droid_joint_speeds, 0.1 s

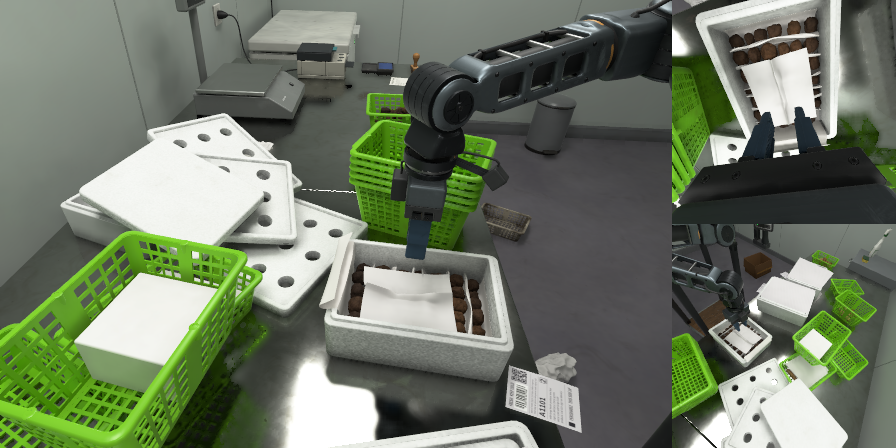R joints 93 99 -94 123 95 -81 34, 653 -264 968, 1 1 -100, 10 100 1, 31. Torso joints 303. Camera 737 261 1369, 6 -81 -58, -100 -8 1

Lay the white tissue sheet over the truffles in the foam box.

[0.01, 0.05, 0.09, -0.01, 0.09, -0.05, -0.01, 0.67, 0.001]
